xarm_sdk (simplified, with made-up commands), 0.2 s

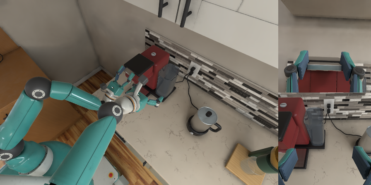R 641 -140 346, 86 4 -50, 5 -100 0, 96. L 678 50 299, 86 0 51, 0 -100 0, 59. Camera 386 -327 822, 38 39 -84, 69 -72 -2
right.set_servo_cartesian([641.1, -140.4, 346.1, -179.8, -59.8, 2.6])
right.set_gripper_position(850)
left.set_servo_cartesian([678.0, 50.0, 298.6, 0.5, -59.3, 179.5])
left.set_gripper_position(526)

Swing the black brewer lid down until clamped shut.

right.set_servo_cartesian([641.8, -140.5, 345.6, -179.8, -59.7, 2.6])
left.set_servo_cartesian([678.7, 50.0, 298.2, 0.5, -59.4, 179.5])
left.set_gripper_position(501)
